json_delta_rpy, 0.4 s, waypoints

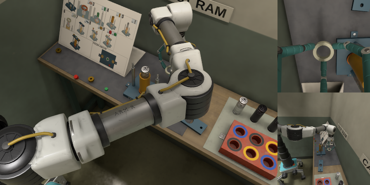R 630 -414 101, 0 0 -100, -67 75 0, 44, tips 0 -29 198, 24 14 199, -25 14 199. Base. Camera -74 -487 938, 54 17 -82, 29 -96 0

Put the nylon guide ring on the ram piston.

{"arm": {"position": {"x": -66.7, "y": 73.8, "z": 110.9}, "rotation": {"roll": -0.4, "pitch": 0.3, "yaw": -21.5}, "grip": 0.17, "thumb": {"thumb_x": 0.0, "thumb_y": 10.9, "thumb_z": -2.5}, "index": {"index_x": -14.7, "index_y": -8.8, "index_z": -4.2}, "middle": {"middle_x": 16.1, "middle_y": -9.7, "middle_z": -5.0}}, "base": {"forward": -0.1, "left": 0.0, "turn_left": 0.0}}
